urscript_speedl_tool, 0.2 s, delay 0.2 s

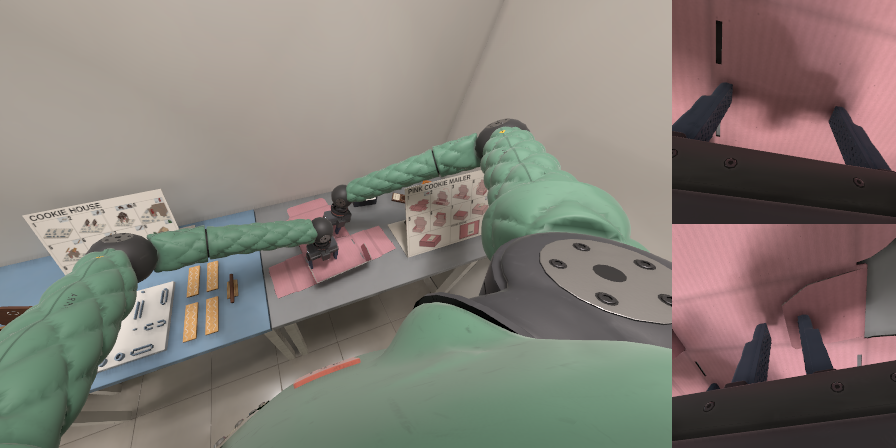R -12 798 611, -19 98 -8, 89 20 42, 28. L -52 814 473, 0 100 0, 91 0 42, 96. Base. Head -29 50. Camera 829, 0 77 64, 100 0 0

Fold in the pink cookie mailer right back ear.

speedl(in_tool([0.004, 0.037, -0.100, -0.10, 0.00, 0.00]), a=5) # right
rq_move(173) # right
speedl(in_tool([0.002, 0.000, 0.001, 0.00, 0.00, 0.00]), a=5) # left
rq_move(32) # left
set_base([0.000, 0.000, 0.00])
set_head([0.00, 0.00])
